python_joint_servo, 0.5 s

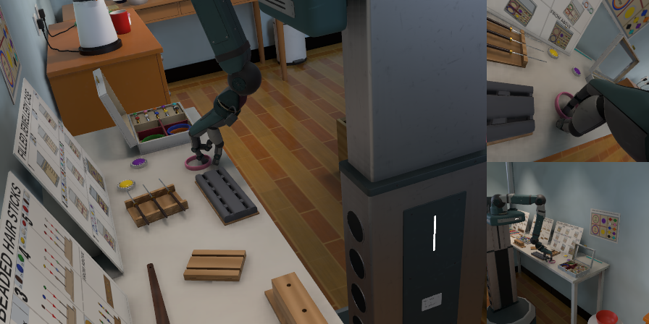R joints -52 82 114 -54 0, 292 319 15, 1 1 -100, 62 78 1, 6, tips 15 32 124, 16 62 125, 7 43 74. Torso joints 881. Base. Camera -853 514 615, 86 -21 -47, -30 -94 -14
arm.servo_j([-0.904, 1.439, 1.987, -0.944, 0.002])
arm.gripper.move(0.006)
arm.move_thumb(0.015, 0.032, 0.124)
arm.move_index(0.016, 0.062, 0.125)
arm.move_middle(0.007, 0.043, 0.074)
torso.move(0.881)
base.move(0.000, 0.000, 0.000)

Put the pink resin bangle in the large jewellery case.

arm.gripper.move(0.000)
arm.move_thumb(0.015, 0.038, 0.124)
arm.move_index(0.017, 0.055, 0.125)
arm.move_middle(0.006, 0.043, 0.073)
